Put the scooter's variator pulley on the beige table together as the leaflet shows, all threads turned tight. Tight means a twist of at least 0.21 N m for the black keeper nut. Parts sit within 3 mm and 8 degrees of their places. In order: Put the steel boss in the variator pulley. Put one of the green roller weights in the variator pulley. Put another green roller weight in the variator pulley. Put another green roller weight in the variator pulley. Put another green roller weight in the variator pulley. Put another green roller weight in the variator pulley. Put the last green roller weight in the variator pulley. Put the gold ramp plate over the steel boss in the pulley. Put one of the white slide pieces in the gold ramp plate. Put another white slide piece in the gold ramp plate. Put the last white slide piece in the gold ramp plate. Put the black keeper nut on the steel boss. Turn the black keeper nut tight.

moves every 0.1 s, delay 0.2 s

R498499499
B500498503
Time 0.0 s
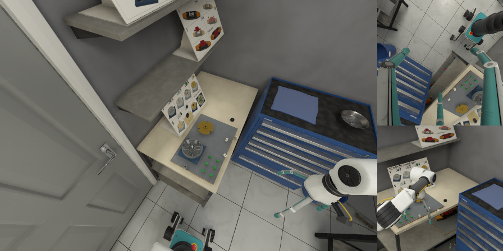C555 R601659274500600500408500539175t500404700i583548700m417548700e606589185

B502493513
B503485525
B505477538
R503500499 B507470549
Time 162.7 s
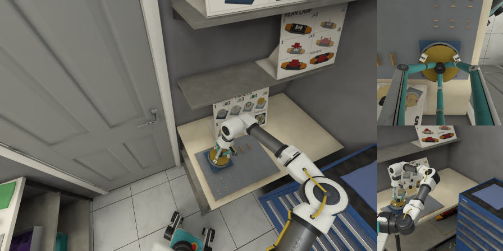C555 R548707342500600501405499533026t500480699i516509699m483510699e599621269

hold
hold
hold
R499498499500501500500
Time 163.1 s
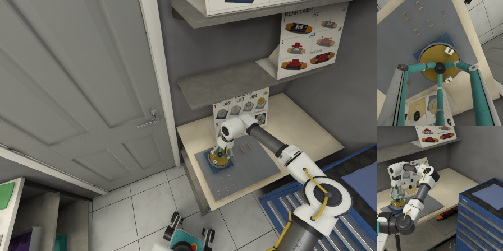C555 R548707341500600501426499567026t500480699i516509699m483510699e598618268

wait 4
Rm517491494
hold
hold
R498497499500498500500t500506498i491496497m509495497
R498497499500495500500t500499500i500499500m500499500
R498498499500484500500i501500500m499500500
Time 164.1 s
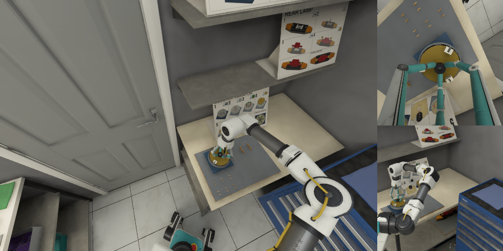C555 R548707341499600501427499568026t500481698i516510699m483510699e599618268

R499498499500470500500t500499500i501501500m499501500
R499499499500453500500t500498500i502501500m499501500
R499499500500440500500i502501500m499501500
R499499500500431500500e506514504
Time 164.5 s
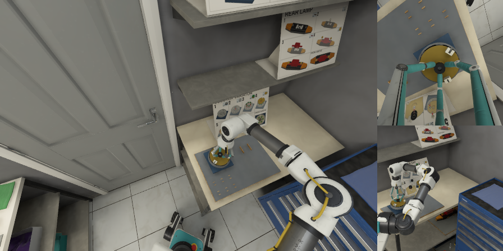C555 R548707341499600501415499552031t500478699i517511699m480511700e600620268

R499499500501428499500i502501500m499501500
R499499500501426499500i502501500
R499499499501426500500t500499501i502501500
R498499499500425500500
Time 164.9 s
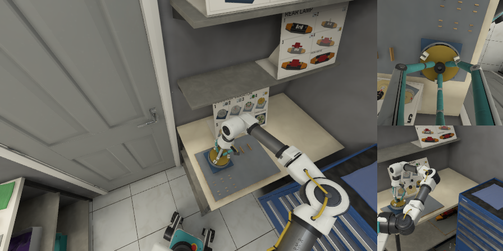C555 R548707341499600500402499482034t500477699i520512699m479512700e601624269

R499499499500425500500t500499500e502512504
R498499500500425500500
R499499500500425499500
R499499499500425499500
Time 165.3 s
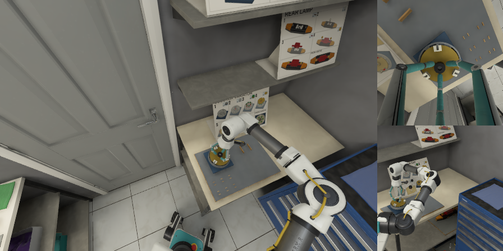C555 R548707341499600499445499417036t500476699i521513699m479512700e602628270

R499499500500425500500
R499498499500426500500
R498499499500426500500
R499499499500426500500e502508501
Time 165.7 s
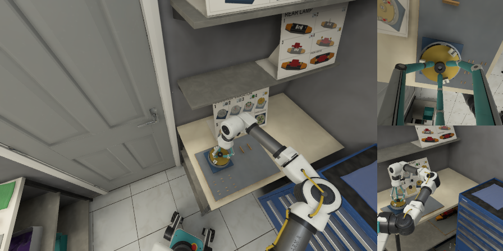C555 R549707342500600499523499403036t500475699i521513699m479512700e603632272

R498499500500425500500
R498499500500425500500
R498499500500425500500
R499499499500425500500
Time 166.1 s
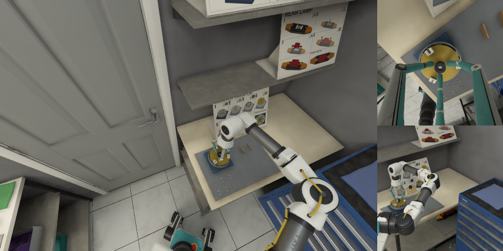C555 R548707341501600499586499449036t500475699i521513699m479512700e603634272

R499499499500425500500e503509500
R499499499500425500500
R499499499500426500500
R499498499500426500500
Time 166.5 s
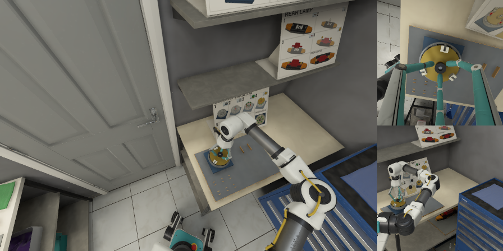C555 R548707341501600500596499528036t500475699i521513699m479512700e604637272

R499499499500426500500e502506500
R498499499500425500500
R498499499500426500500
R498499499500434500500
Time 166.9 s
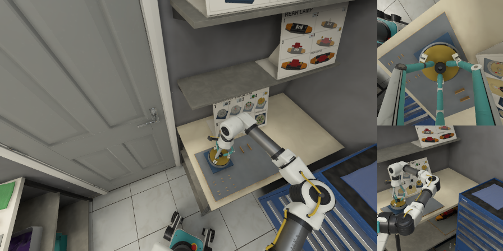C555 R549707341501600500547499588036t500475699i521513699m479512700e604639272

R499499500500445500500
R499499500500464500500
R499499499500480500500
R499499499
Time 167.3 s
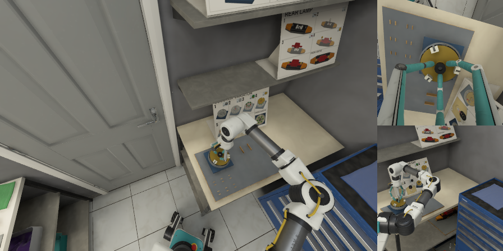C555 R548707341500600501479499598036t500475699i521513699m479512700e605641272

hold
hold
hold
hold
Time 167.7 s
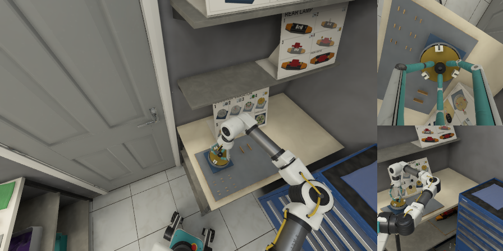C555 R548707341500600501468499595036t500475699i521513699m479512700e605641272

hold
hold
R498500500
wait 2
Rt500504500i496497500m505497500
R499500499
Rt500504501i496498500m505497500
R499500499500502500500t500499500i496498500m501500499
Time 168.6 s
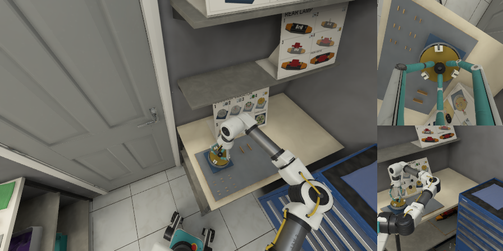C555 R548707342500600501468499595031t500478699i519511699m481511700e605641272

R499499499500514500500i499500500
R499499499500528500500t500508497i492495497m511494496
R499499499500546499500t500514496i484491494m518489494e499496500
R499499499500560499500t500514496i482491493m519488493
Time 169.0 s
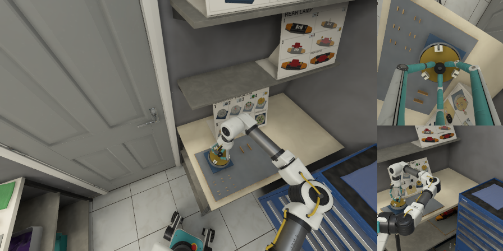C555 R548707342500600501475499597029t500478699i517510700m482511699e605641272

R498499499500569500500
R498499499500573500500m517487494e498493500
R499499499500574500500
R499499499500575500500t500513496i480491493m518486493
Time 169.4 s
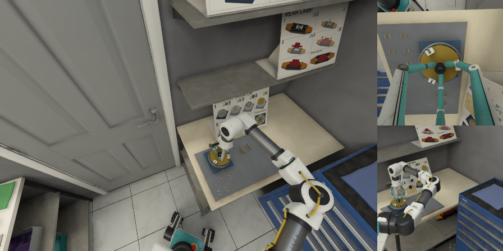C555 R548707341501600501537499593026t500481698i517509699m484512699e604639272

R499499499500575500500t500515496i477490492m520484492
R499499499500575500500t500517495i475489490m523483490
R499499499500575500500t500518494i474488489m524482489e499494499
R499499499500575500500
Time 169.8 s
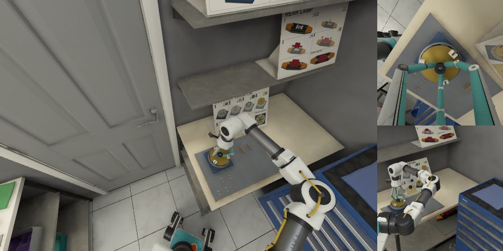C555 R548707341501600500593499538025t500481698i517509699m484511699e604637272

R499499499500576500500
R498499499500576500500
R498499499500575500500i474489490m523483490e500492497
R498499499500575500500
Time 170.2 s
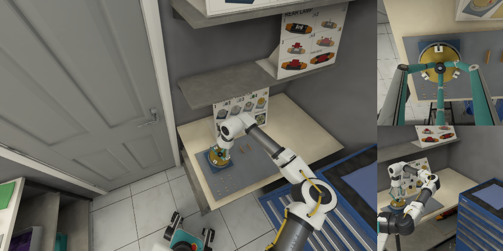C555 R549708342500600499591499459025t500481698i517509699m484511699e603635272

R498498499500575500500
R498499499500575500500
R498499499500575500500
R498499499500575500500e500491496
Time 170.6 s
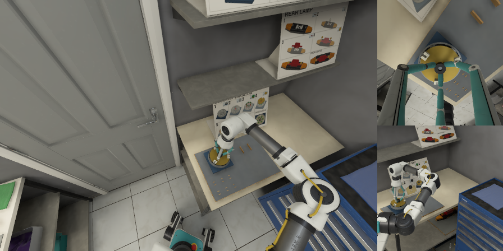C555 R548708341500600499532499405025t500481698i517509699m484511699e603632271

R498499499500575500500
R498499499500575500500
R498498499500575500500
R498498499500576500500t500516495i476491491m521484491
